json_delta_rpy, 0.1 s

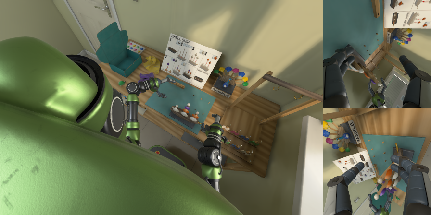R 428 -74 959, 69 24 -68, -72 10 -69, 60, tips 0 -39 146, 12 38 147, -12 39 147. L 493 245 961, 56 -60 -57, 59 -20 78, 104, tips 0 61 146, 12 -60 147, -12 -60 146. Base. Camera 83 34 1605, 37 24 -90, 55 -84 0

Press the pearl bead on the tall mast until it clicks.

{"right": {"position": {"x": -0.5, "y": -6.3, "z": 1.1}, "rotation": {"roll": 0.7, "pitch": -1.6, "yaw": 0.4}, "grip": 0.47}, "left": {"position": {"x": -0.4, "y": -0.3, "z": 0.3}}}
